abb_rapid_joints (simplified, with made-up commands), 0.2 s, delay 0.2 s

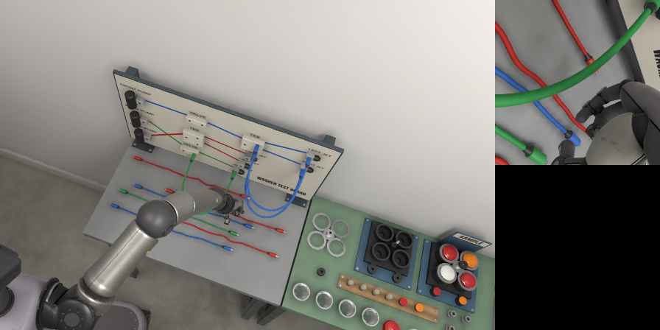R joints 125 28 -21 83 -39 -19 17, 459 -489 51, -42 -21 -88, 85 -42 -31, 14, tips 14 21 91, 14 58 92, 5 36 63, -8 34 55. Torso joints 845. Base. Camera -23 -455 1443, 45 -3 -89, 15 -98 11
MoveAbsJ [125.0,27.7,-21.3,82.7,-39.4,-18.7,17.4], v10, fine, tool0;
g_MoveTo 13.6;
Set_thumb [14.2,21.2,90.6];
Set_index [14.0,58.2,91.9];
Set_middle [5.4,36.5,62.6];
Set_ring [-8.3,34.1,55.1];
Set_torso [845.1];
Set_base [0.0,0.0,0.0];

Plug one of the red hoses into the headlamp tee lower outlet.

MoveAbsJ [123.5,27.9,-21.1,82.3,-37.4,-18.4,20.2], v30, fine, tool0;
g_MoveTo 14.0;
Set_thumb [14.5,20.6,90.6];
Set_index [14.0,58.3,91.9];
Set_middle [5.5,36.5,62.7];
Set_ring [-8.3,34.1,55.2];
